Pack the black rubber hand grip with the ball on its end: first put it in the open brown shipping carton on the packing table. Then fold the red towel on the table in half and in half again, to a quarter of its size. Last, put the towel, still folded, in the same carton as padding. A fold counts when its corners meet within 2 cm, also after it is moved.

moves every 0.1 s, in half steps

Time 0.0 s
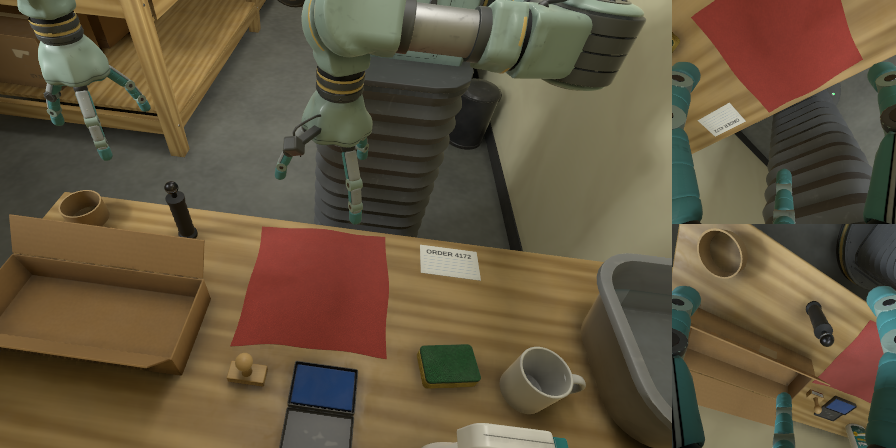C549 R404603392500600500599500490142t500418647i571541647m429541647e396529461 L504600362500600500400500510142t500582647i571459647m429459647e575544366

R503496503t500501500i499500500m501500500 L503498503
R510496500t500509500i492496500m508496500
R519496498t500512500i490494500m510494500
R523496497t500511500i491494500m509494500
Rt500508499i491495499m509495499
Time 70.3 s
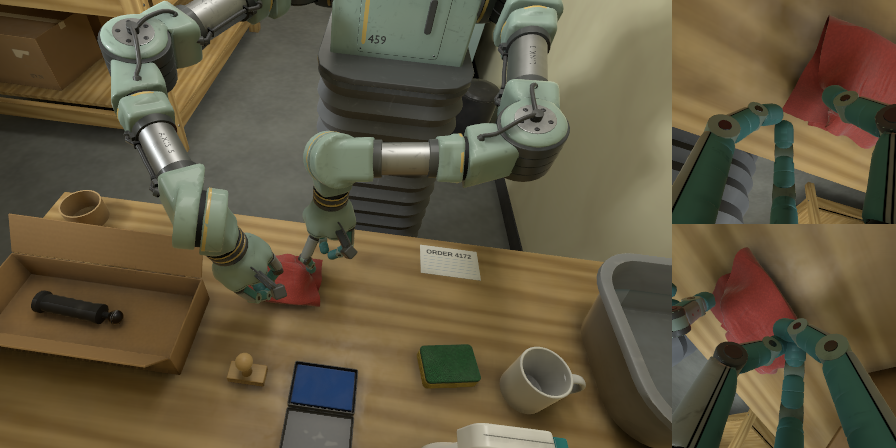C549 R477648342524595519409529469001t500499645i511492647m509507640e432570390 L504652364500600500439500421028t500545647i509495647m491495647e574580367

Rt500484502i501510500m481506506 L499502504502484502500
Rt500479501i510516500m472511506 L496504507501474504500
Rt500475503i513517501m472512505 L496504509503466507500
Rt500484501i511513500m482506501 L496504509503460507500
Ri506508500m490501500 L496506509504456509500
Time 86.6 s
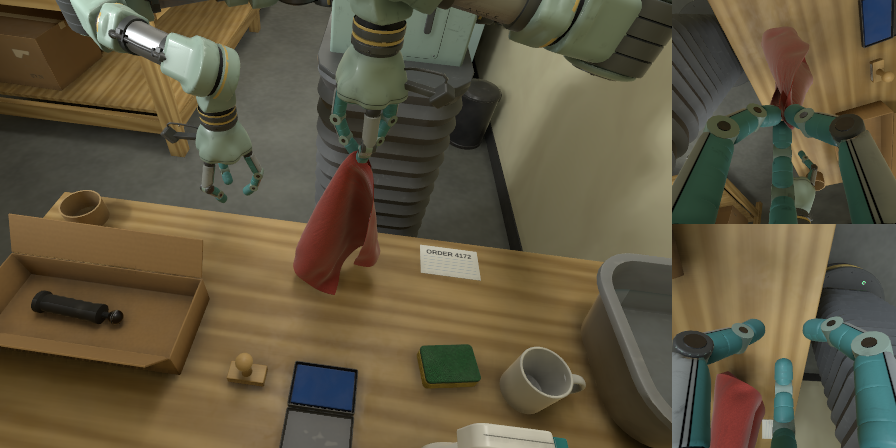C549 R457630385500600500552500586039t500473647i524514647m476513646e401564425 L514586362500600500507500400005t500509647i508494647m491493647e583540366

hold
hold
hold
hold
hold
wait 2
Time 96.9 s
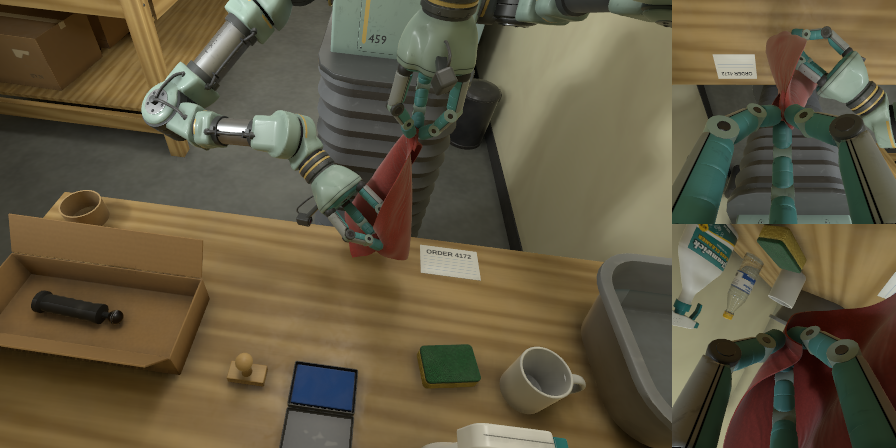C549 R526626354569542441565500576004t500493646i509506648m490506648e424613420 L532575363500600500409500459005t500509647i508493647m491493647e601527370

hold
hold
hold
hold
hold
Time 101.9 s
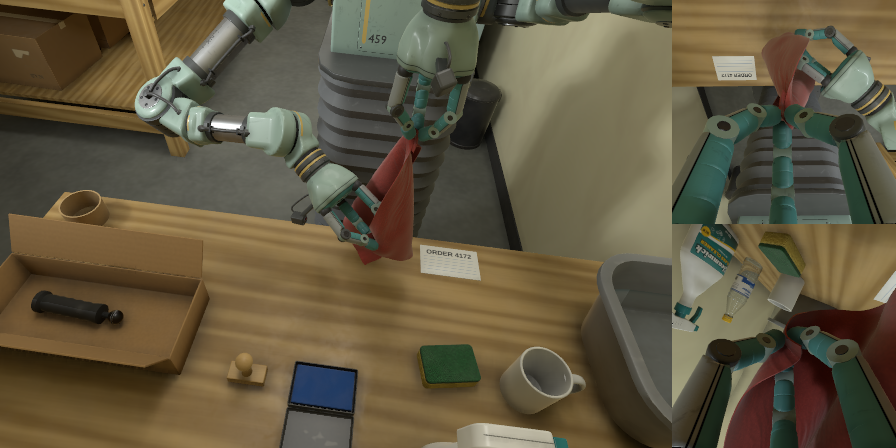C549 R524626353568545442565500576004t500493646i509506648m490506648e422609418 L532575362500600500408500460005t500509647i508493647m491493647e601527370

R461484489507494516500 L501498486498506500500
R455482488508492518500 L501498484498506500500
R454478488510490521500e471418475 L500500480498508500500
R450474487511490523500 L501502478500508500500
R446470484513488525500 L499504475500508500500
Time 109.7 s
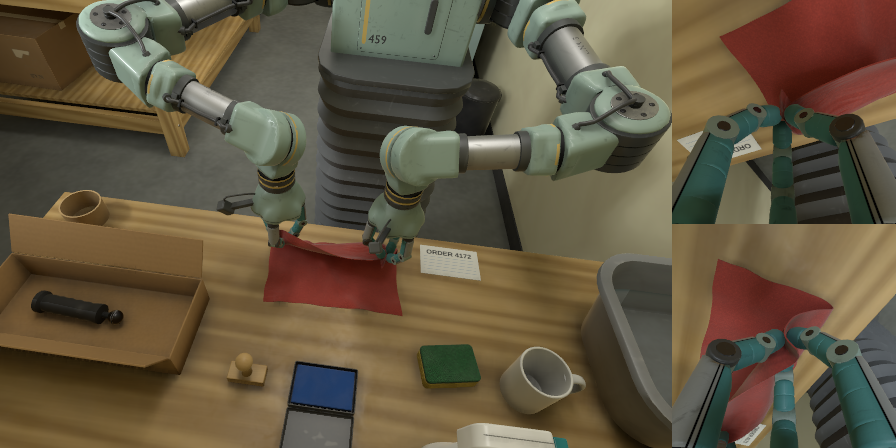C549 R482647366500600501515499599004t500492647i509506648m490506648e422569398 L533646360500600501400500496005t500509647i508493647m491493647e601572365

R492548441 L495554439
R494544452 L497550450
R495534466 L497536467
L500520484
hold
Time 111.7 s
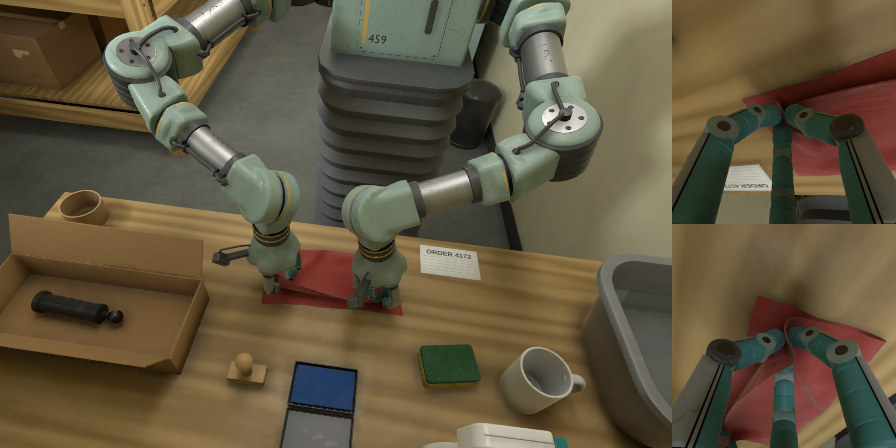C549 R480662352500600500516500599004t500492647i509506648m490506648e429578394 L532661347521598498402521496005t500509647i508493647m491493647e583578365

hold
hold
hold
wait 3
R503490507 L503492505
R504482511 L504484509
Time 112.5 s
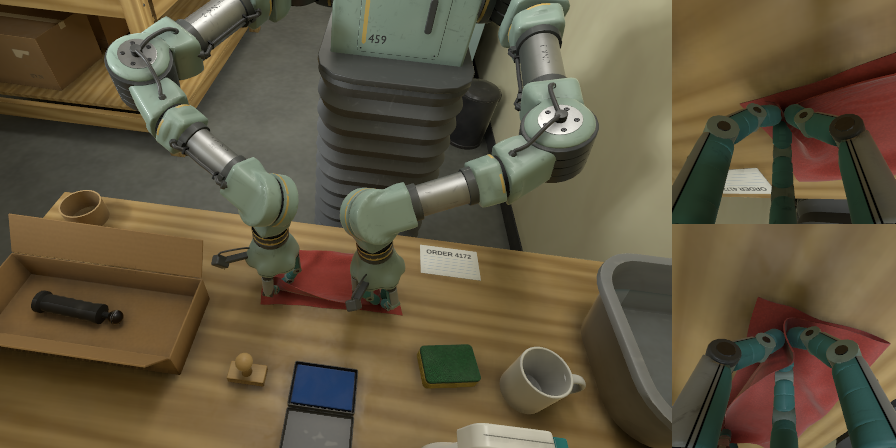C549 R480662351500600500516500599004t500492647i509506648m491506648e429578394 L532662346521598498402520496005t500509647i508493647m491493647e583578365

R504468517 L505468513
R505456526 L504454517
R507444534 L506444528
R507438544 L506438538
R509438553 L508438547
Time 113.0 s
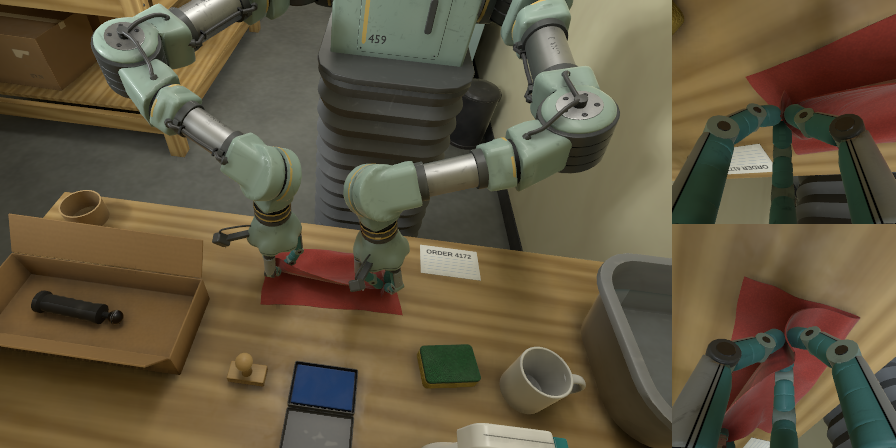C549 R481653357500600500515500599004t500492647i509506648m491506648e426573395 L532653351520598498402520496005t500509647i508493647m491493647e585572364

R508442559 L507440553
R509448559 L507446553
R506454555 L506454546
R507464541 L506464536
R504476528 L505476526
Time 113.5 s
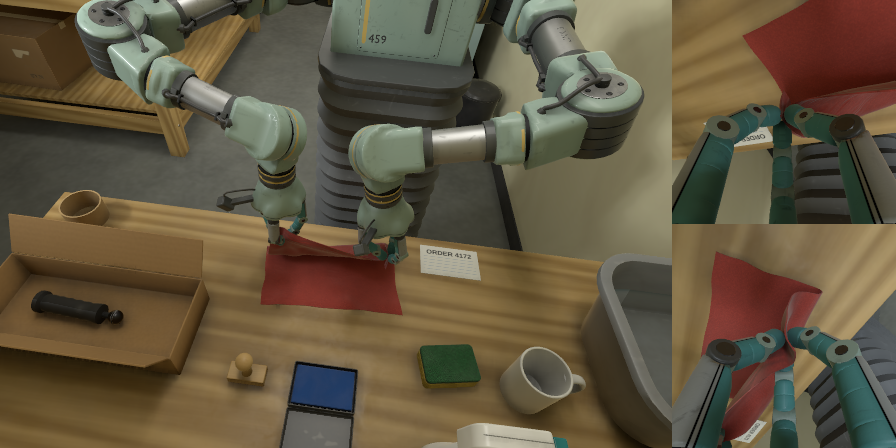C549 R482643368500600500516500599004t500492647i509506648m491506648e421568398 L533643360520598498402520496005t500509647i508493647m491493647e588565363

R503488513 L504488511
R502500500 L502500500
R501510488 L501512488
R500520480 L501522478
R498528471 L501530469
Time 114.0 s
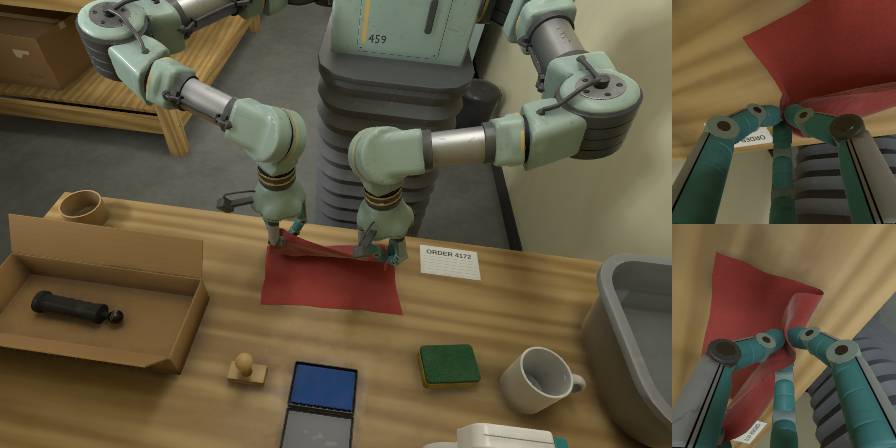C549 R482645366500600500516500599004t500492647i509506648m491506648e422568398 L533645359521598498402521496005t500509647i508493647m491493647e588566363

R499534467 L502534464
R499538465 L502540464
R501538466 L502542464
R503538468 L503540468
R502532474 L504534472
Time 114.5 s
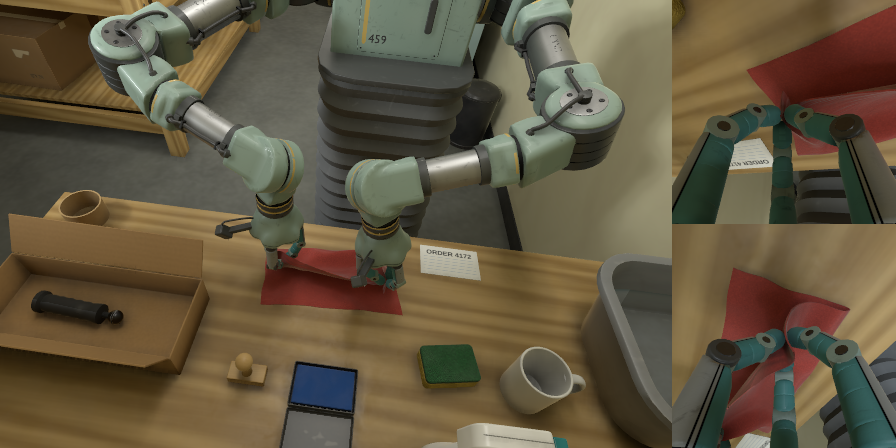C549 R482653359500600501516499599004t500492647i509506648m491506648e425573396 L533653351521598498402521496005t500509647i508493647m491493647e586571364

R502524480 L503526478
R501516488 L503516486
R501508494 L501508494
L502502498
hold
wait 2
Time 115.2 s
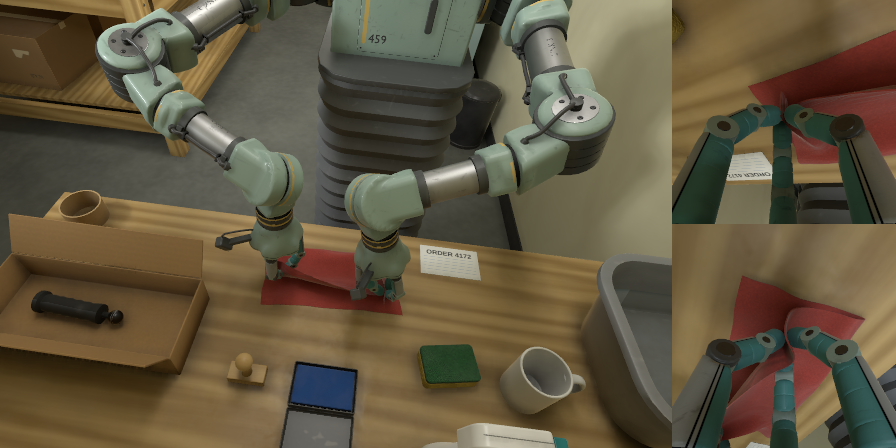C549 R482656356500600500516500599004t500492647i509506648m491506648e427575395 L533657348521598498402520496005t500509647i508493647m491493647e585573364

R500500500 L502500500
R500504498 L500504500
R497512495 L498512498
R496518491 L499518496
R494522490 L497522493e489526506
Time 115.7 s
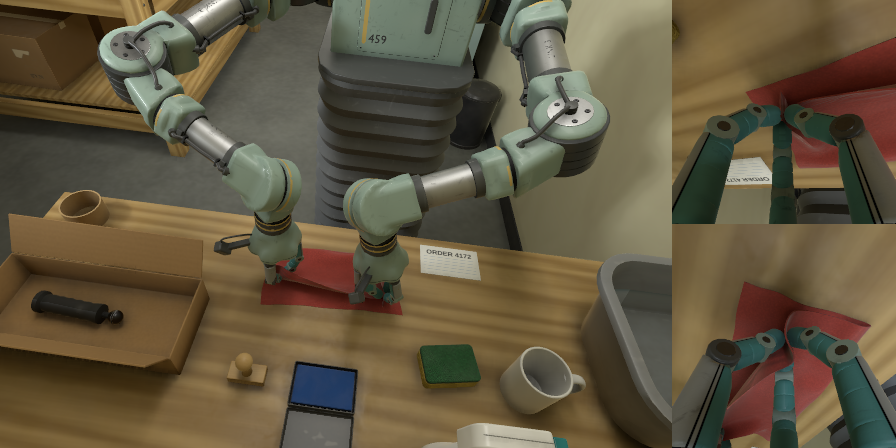C549 R481659355500600500516500599004t500492647i509506648m491506648e427576395 L532659347521598498402520496005t500509647i508493647m491493647e584575365

R494522490 L498522491e489528506
R495518493 L497518493
R497512493 L499514496
hold
hold
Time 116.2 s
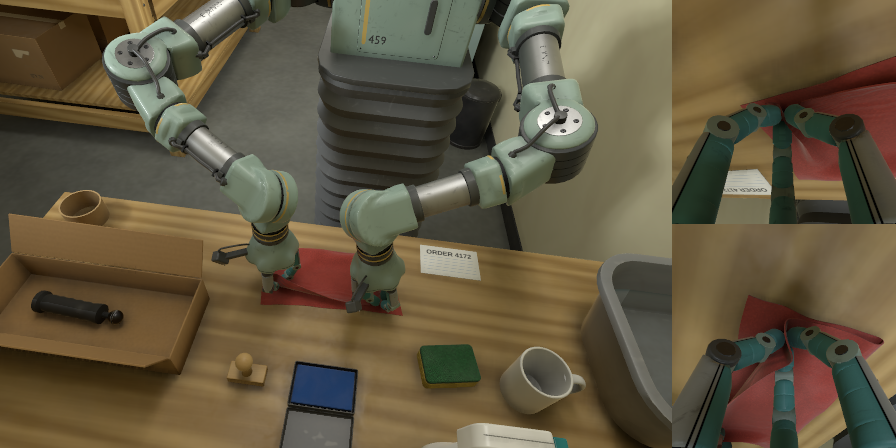C549 R480662353500600500516500599004t500492647i509506648m491506648e428579395 L532662346521598498402520496005t500509647i508493647m491493647e583579365

R502498502
R502498502
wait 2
Li509497499m491497499
hold
Li509497499m491497499
Li511495500m489495500
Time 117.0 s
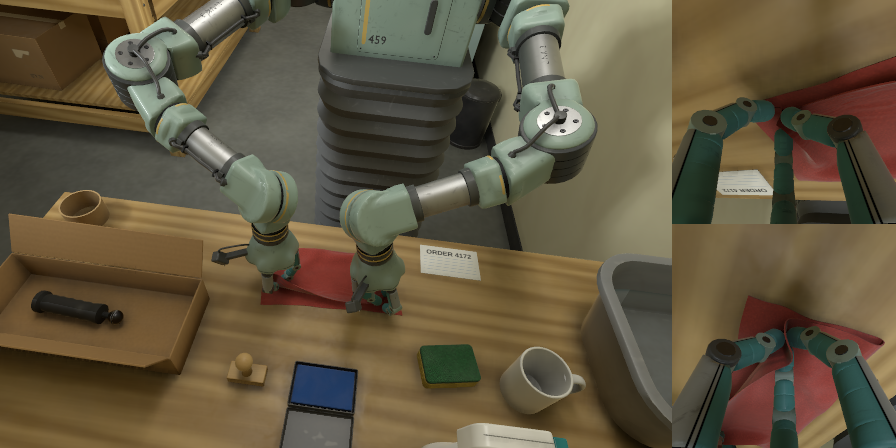C549 R480662353500600500516500599004t500492647i509506648m491506648e428579395 L532663346521598498402520496014t500505645i517490646m482490646e583579365

Li512493501m489494500
Li513493501m488493500
Li509495501
hold
hold
hold
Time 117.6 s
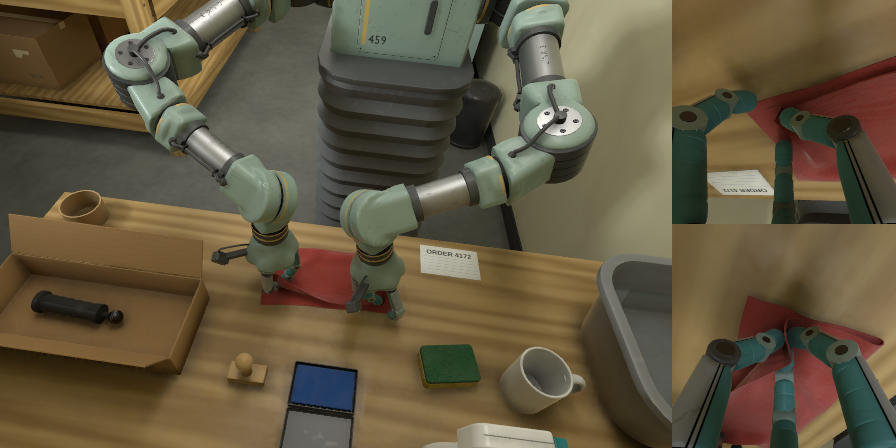C549 R480662353500600500516500599004t500492647i509506648m491506648e428579395 L532663346521598498402520496034t500505644i531483647m469482646e583579365

Rt500490500
Rt500489498
Rt500486500
Rt500482501
Rt500479502
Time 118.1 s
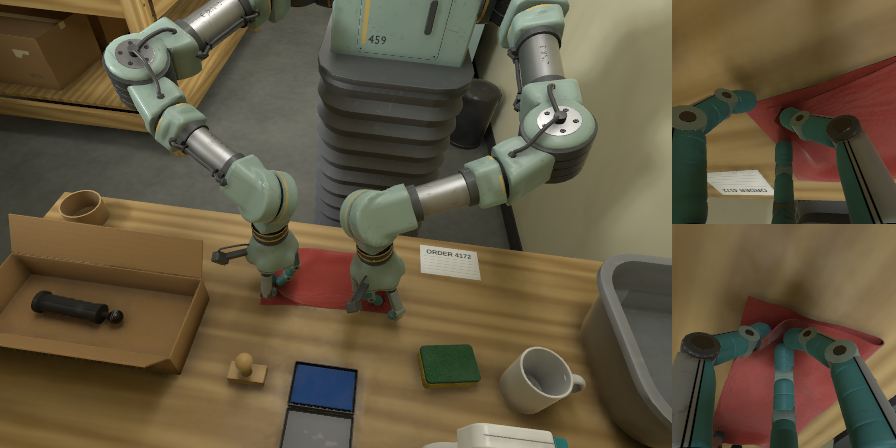C549 R480662353500600500516500599011t500476647i507504647m492504647e428579395 L532663346521598498402520496035t500505644i531483647m469482646e583579365

Rt500479501
Rt500481499
hold
hold
Rt500498500
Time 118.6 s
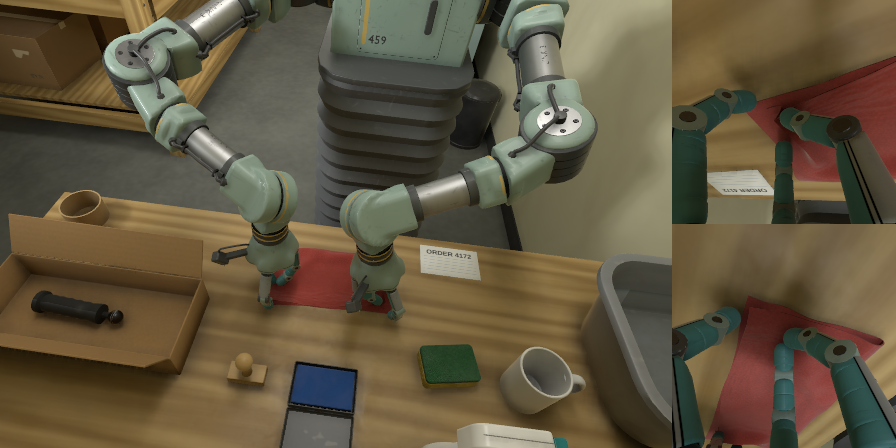C549 R480662353500600500516500599029t500449647i507504647m492504647e428579395 L532663346521598498402520496035t500505644i531483647m469482646e583579365

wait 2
Li491505502m508505502
Li492504502
Li492504502m508505502
Li490506500m509505501
Li489507499m510506500
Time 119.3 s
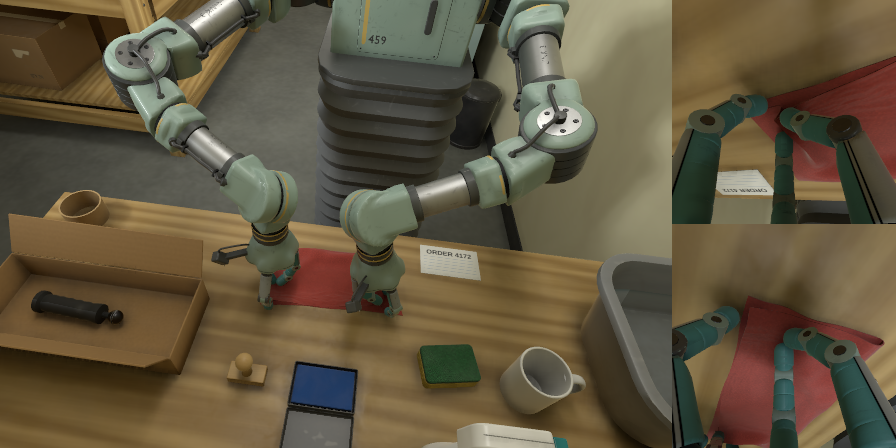C549 R480662353500600500516500599029t500449647i507504647m492504647e428579395 L532663346521598498402520496019t500505644i520489649m479488649e583579365

Li488507497m512507498
Li491505498m511506498
Lm507504498
hold
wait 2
L504498501500500502500
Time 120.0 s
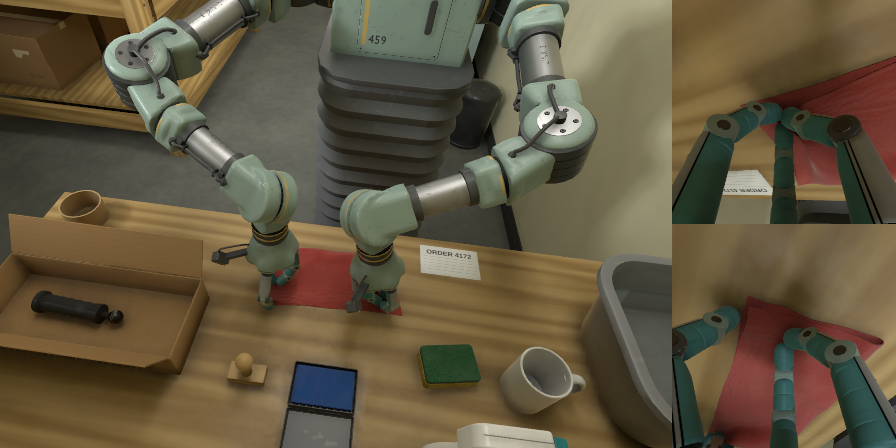C549 R480662353500600500516500599029t500449647i507504647m492504647e428579395 L532663346521598498402520496004t500505645i510495647m488493648e583579365

R502498502 L504496499501500506500
R502500502 L505496495501500513500
R502502502 L506496493502500519500
L508498490501500525500
R503502503 L508498490500500529500
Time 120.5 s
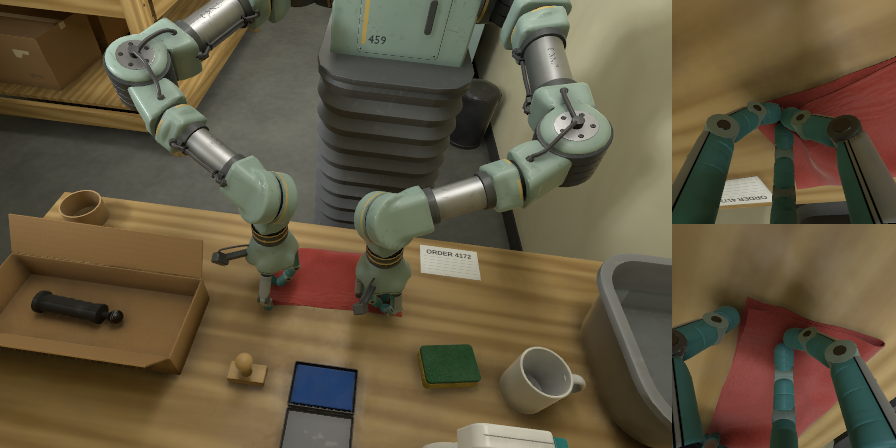C549 R480663353500600500516500599029t500449647i507504647m492504647e428579395 L532663344510600499401510497004t500505645i510495647m488493648e588580365

R503502503 L508500492502500529500
R502502502 L508502493502500527500
R502502502 L507504497502500521500
L504502499501500515500
L504502501500500508500
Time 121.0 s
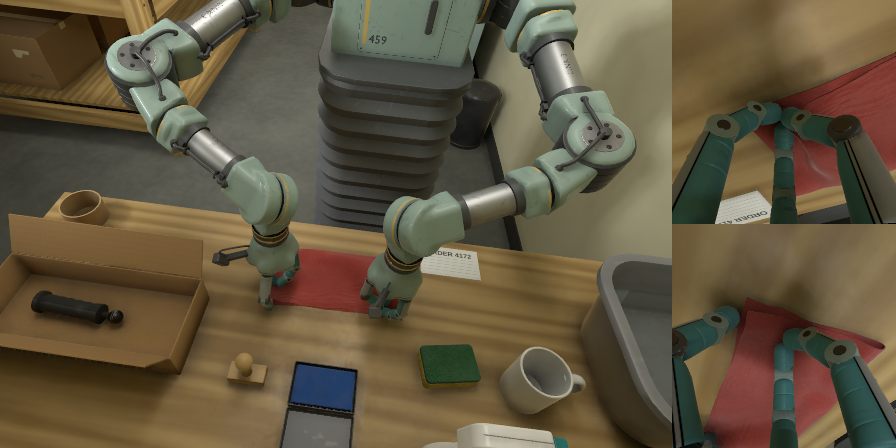C549 R480664353500600500516500599029t500449647i507504647m492504647e428579395 L532663343494600500400494497004t500505645i510495647m488493648e599584367

L502500500
hold
hold
Lt500514501
hold
Lt500516501
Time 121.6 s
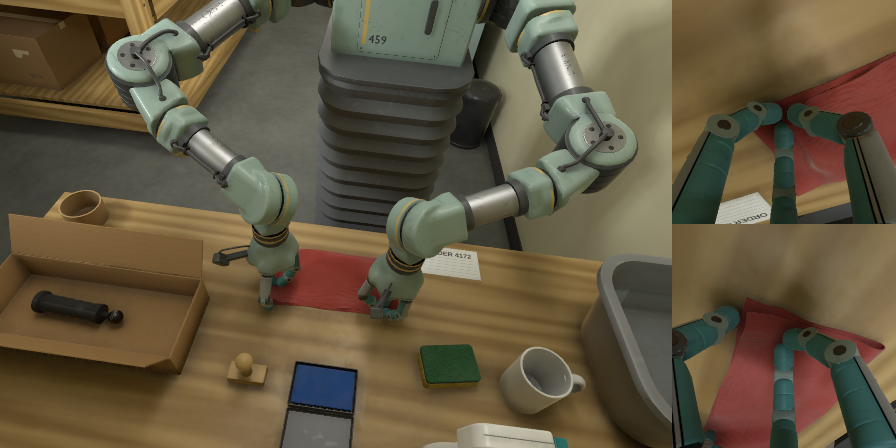C549 R480664353500600500516500599028t500449647i507504647m492504647e429580395 L532663343493600500400493497009t500515646i509495647m490494647e600584367

Lt500513501
hold
hold
hold
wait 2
L505498503
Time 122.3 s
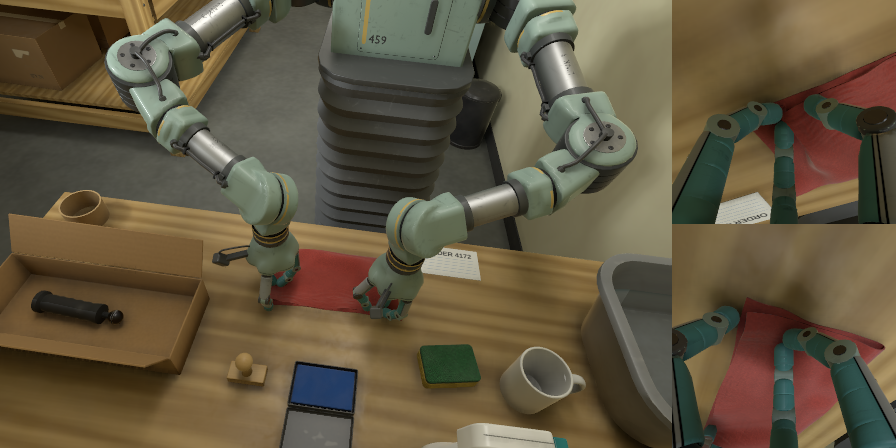C549 R480664353500600500516500599028t500449647i507504647m492504647e429580395 L532663343493600500400493497018t500528647i509495647m490495647e600584367

L510498502
L516498501
L518498500
L523498499
L523498499
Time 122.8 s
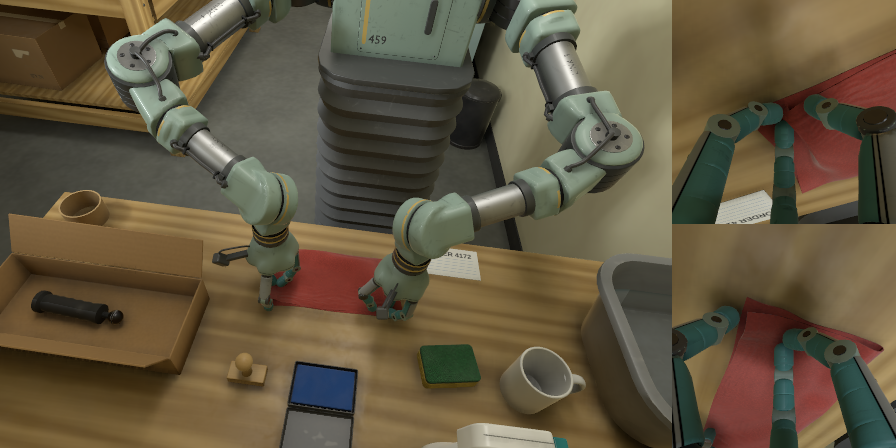C549 R480664353500600500516500599028t500449647i507504647m492504647e429580395 L535663343493600500400493497017t500528647i509495647m491495647e602584367

L523498499
L520498500
L516498500
L512498501
hold
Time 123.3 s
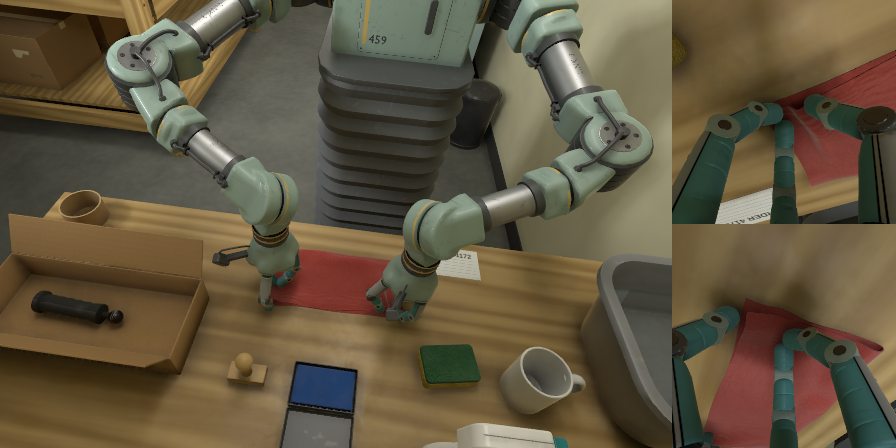C549 R480664353500600500516500599028t500449647i507504647m492504647e428580395 L539663342493600500400493497017t500529647i509495647m491495646e605584368

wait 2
L502500502
R502498502
L502502502
hold
R500498502
R496498501
R493498503
R491498502
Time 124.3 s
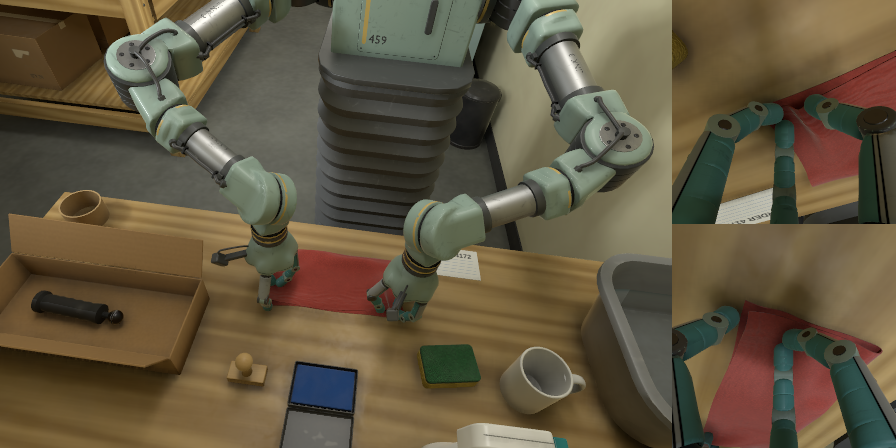C549 R479664353500600500516500599028t500449647i506504647m492504647e428579395 L539664342493600500400493497016t500529647i509496647m491496646e606584368

R491498504
R491498502
R493498503
hold
R498500502
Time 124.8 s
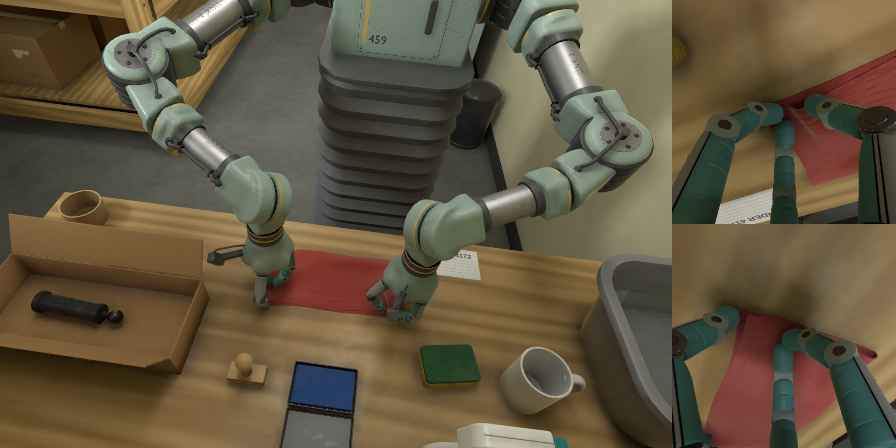C549 R478664354500600500516500599028t500449647i506504647m492504647e427579396 L539664342493600500400493497016t500529647i509496647m491496646e606584368

R500498502
R500494502
R500488502 L502500502
R500476502 L502494502
R502464502e497474497 L502486502
R502456502 L502472502
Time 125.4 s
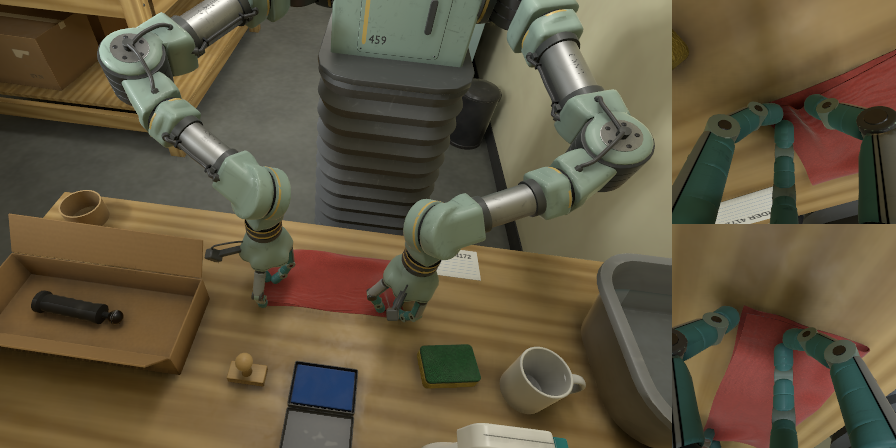C549 R477660354500600500516500599029t500450647i507504647m492504647e426577396 L539663342493600500400493497017t500529647i509495647m491495646e606584368

R502452502 L502456502
R502454502 L502444502
R502460502 L502442502
R503472503 L502450502
R502482502 L502466502
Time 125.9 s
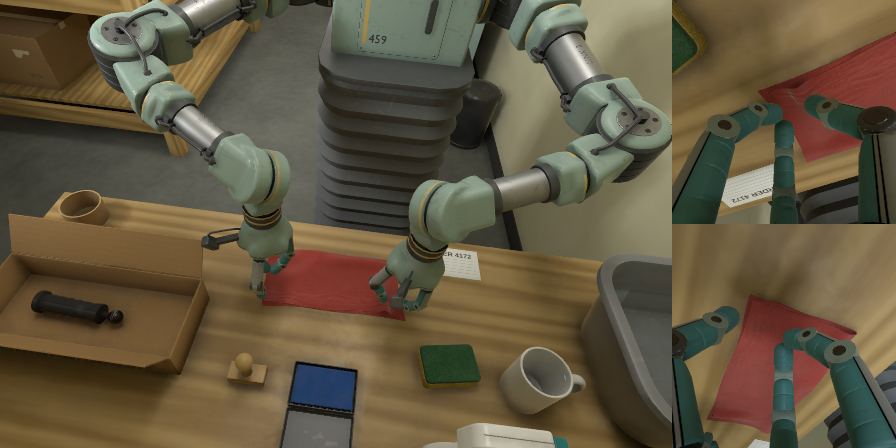C549 R477653354500600500516500599029t500450647i507504647m492504647e425572396 L539653342493600500400493497017t500529647i509495647m492495646e607577367

L502480502
L502490502
hold
hold
hold
R502512502 L499512504
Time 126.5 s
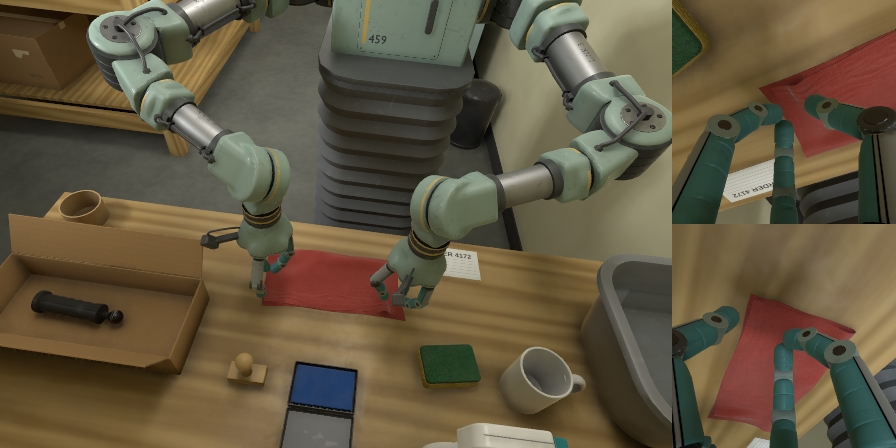C549 R477652354500600500516500599029t500450647i507504647m492504647e425571396 L539651342493600500400493497017t500529647i509495647m492495646e607576366

R502526502 L496526507
R502544502 L496546509
R502552500 L495554511
R502552502 L496552507
R502542502 L499540506
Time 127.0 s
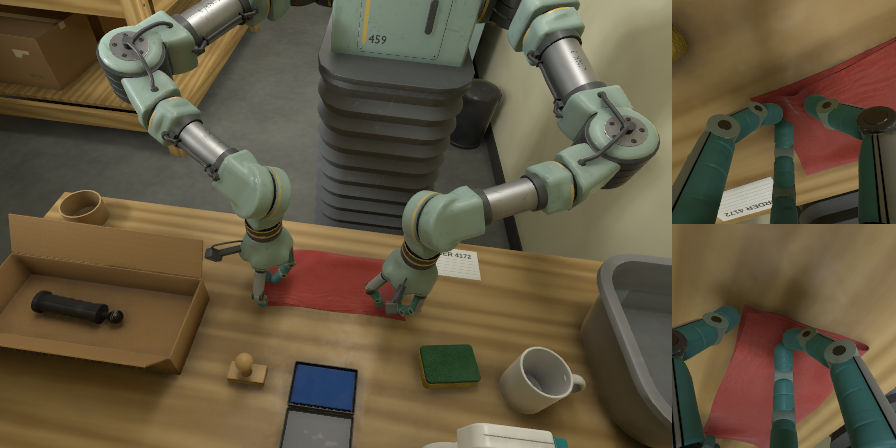C549 R477661353500600500516500599029t500450647i507504647m492504647e426577396 L538661343493600500400493497017t500529647i509495647m492495646e606581367

R502526502 L499524504
L502512502
R502502502 L505504503
L510500500
L513498499
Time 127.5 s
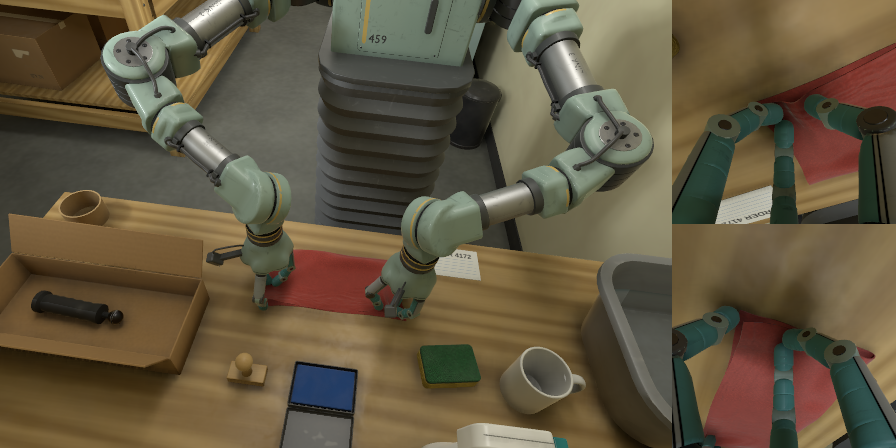C549 R477664354500600500516500599028t500450647i507504647m492504647e427579396 L538663343493600500400493497016t500529647i509495647m492495646e605584368

L515498499
L515498499
L515498499
L513498499
L510498500
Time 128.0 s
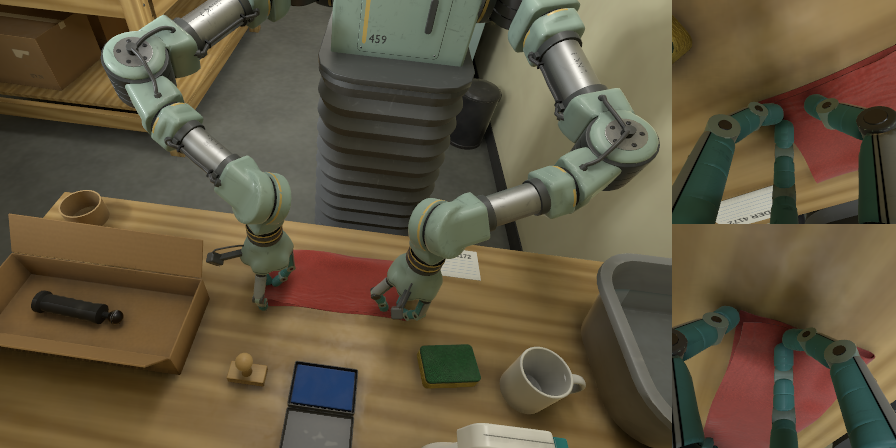C549 R477664354500600500516500599028t500450647i507504647m492504647e427579396 L541663343493600500400493497016t500529647i509495647m491495646e608583368

hold
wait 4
R502500502
R502496502 L502490502
R502488502 L502480502
R502470502 L502464502
